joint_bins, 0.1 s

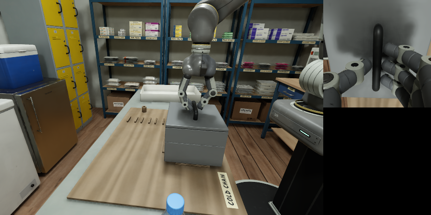R joints 9 6 -1 122 -14 60 -18, 470 -58 198, 0 3 -100, 99 -16 0, 16, tips 0 -21 176, 30 19 178, 0 18 178, -30 18 178. Torso joints 616. Base. Camera 620 499 418, -4 -92 -39, -100 4 2

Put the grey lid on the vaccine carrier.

128 128 128 128 128 128 128 12 128 129 128 128 127 128 128 127 128 128 127 128 128 128 128 128
